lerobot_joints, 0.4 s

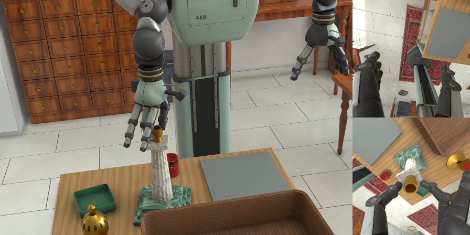R joints 134 36 -145 102 -58 29 -172, 543 -296 256, -1 0 -100, 76 -65 0, 39, tips 0 -29 145, 23 102 130, 0 27 146, -23 102 129. L joints 136 41 -125 125 -69 26 -102, 438 208 299, 0 0 -100, 0 -100 0, 126, tips 0 76 145, 23 -74 147, 0 -74 147, -23 -74 147. Torso joints 789. Base. Camera 1589 -451 849, -87 17 -47, 23 97 -6
{"right_j1.pos": 134.1, "right_j2.pos": 35.8, "right_j3.pos": -144.6, "right_j4.pos": 102.4, "right_j5.pos": -58.5, "right_j6.pos": 28.5, "right_j7.pos": -172.0, "right_grip.pos": 31, "right_thumb_x.pos": 0.0, "right_thumb_y.pos": -29.1, "right_thumb_z.pos": 145.4, "right_index_x.pos": 23.0, "right_index_y.pos": 102.1, "right_index_z.pos": 129.5, "right_middle_x.pos": 0.0, "right_middle_y.pos": 27.4, "right_middle_z.pos": 146.5, "right_ring_x.pos": -23.0, "right_ring_y.pos": 102.4, "right_ring_z.pos": 129.2, "left_j1.pos": 136.4, "left_j2.pos": 40.8, "left_j3.pos": -125.2, "left_j4.pos": 124.9, "left_j5.pos": -68.8, "left_j6.pos": 26.3, "left_j7.pos": -101.6, "left_grip.pos": 100, "left_thumb_x.pos": 0.0, "left_thumb_y.pos": 75.7, "left_thumb_z.pos": 144.9, "left_index_x.pos": 23.0, "left_index_y.pos": -74.0, "left_index_z.pos": 146.6, "left_middle_x.pos": 0.0, "left_middle_y.pos": -74.0, "left_middle_z.pos": 146.6, "left_ring_x.pos": -23.0, "left_ring_y.pos": -74.0, "left_ring_z.pos": 146.6, "t1.pos": 789.3, "forward.pos": 0.0, "left.pos": 0.0, "turn_left.pos": 0.0}

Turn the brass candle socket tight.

{"right_j1.pos": 132.7, "right_j2.pos": 37.3, "right_j3.pos": -142.1, "right_j4.pos": 102.1, "right_j5.pos": -61.1, "right_j6.pos": 27.5, "right_j7.pos": -171.2, "right_grip.pos": 22, "right_thumb_x.pos": 0.0, "right_thumb_y.pos": -22.7, "right_thumb_z.pos": 145.3, "right_index_x.pos": 23.0, "right_index_y.pos": 102.3, "right_index_z.pos": 129.9, "right_middle_x.pos": 0.0, "right_middle_y.pos": 22.4, "right_middle_z.pos": 146.5, "right_ring_x.pos": -23.0, "right_ring_y.pos": 102.5, "right_ring_z.pos": 129.1, "left_j1.pos": 136.3, "left_j2.pos": 40.8, "left_j3.pos": -125.2, "left_j4.pos": 125.0, "left_j5.pos": -68.8, "left_j6.pos": 26.2, "left_j7.pos": -101.6, "left_grip.pos": 100, "left_thumb_x.pos": 0.0, "left_thumb_y.pos": 75.7, "left_thumb_z.pos": 144.9, "left_index_x.pos": 23.0, "left_index_y.pos": -74.0, "left_index_z.pos": 146.6, "left_middle_x.pos": 0.0, "left_middle_y.pos": -74.0, "left_middle_z.pos": 146.6, "left_ring_x.pos": -23.0, "left_ring_y.pos": -74.0, "left_ring_z.pos": 146.6, "t1.pos": 790.2, "forward.pos": 0.0, "left.pos": 0.0, "turn_left.pos": 0.0}
